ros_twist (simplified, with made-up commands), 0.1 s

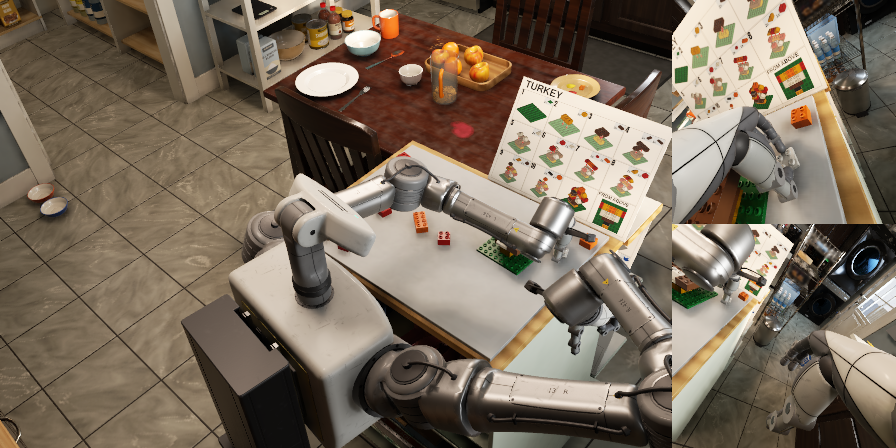R 503 -260 156, 0 0 -100, 100 0 0, 74, tips 11 6 134, 25 96 135, 7 96 135, -11 43 71. L 758 7 19, -1 0 -100, -88 -48 1, 13, tips 16 -30 122, 18 -71 123, 7 -47 76, -11 -43 68. Base. Camera -313 -732 1291, 38 64 -67, 80 -59 -11

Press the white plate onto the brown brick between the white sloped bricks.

right_twist: {linear: {x: 0.000, y: 0.000, z: 0.000}, angular: {x: 0.00, y: 0.00, z: 0.00}}
right_gripper: {position: 0.075}
right_thumb: {thumb_x: 0.000, thumb_y: 0.000, thumb_z: 0.000}
right_index: {index_x: 0.000, index_y: 0.000, index_z: 0.000}
right_middle: {middle_x: 0.000, middle_y: 0.000, middle_z: 0.000}
right_ring: {ring_x: 0.000, ring_y: 0.000, ring_z: 0.000}
left_twist: {linear: {x: 0.000, y: 0.000, z: 0.000}, angular: {x: 0.00, y: 0.00, z: 0.00}}
left_gripper: {position: 0.000}
left_thumb: {thumb_x: 0.000, thumb_y: 0.000, thumb_z: 0.000}
left_index: {index_x: 0.000, index_y: 0.000, index_z: 0.000}
left_middle: {middle_x: 0.000, middle_y: 0.000, middle_z: -0.018}
left_ring: {ring_x: 0.000, ring_y: 0.000, ring_z: 0.000}
cmd_vel: {linear: {x: 0.000, y: 0.000}, angular: {z: 0.00}}
